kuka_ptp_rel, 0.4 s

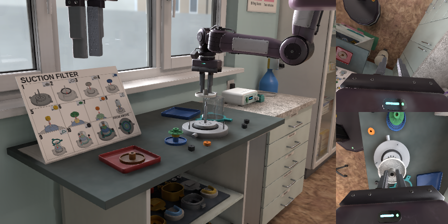R joints 4 5 14 92 29 -99 59, 445 -376 180, 0 0 -100, 98 -21 0, 21. L joints -14 112 1 100 -71 18 106, 400 496 398, 0 0 -100, 0 100 0, 30. Torso joints 935. Base. Camera 92 948 438, 35 -90 -25, -93 -37 1

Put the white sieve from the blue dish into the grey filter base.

R: PTP_REL {A1 0.23, A2 -0.94, A3 1.50, A4 -2.22, A5 0.10, A6 2.31, A7 -0.50}
R: GRIP(11.7)
L: PTP_REL {A1 0.13, A2 -0.03, A3 -0.06, A4 0.08, A5 -0.05, A6 -0.04, A7 0.03}
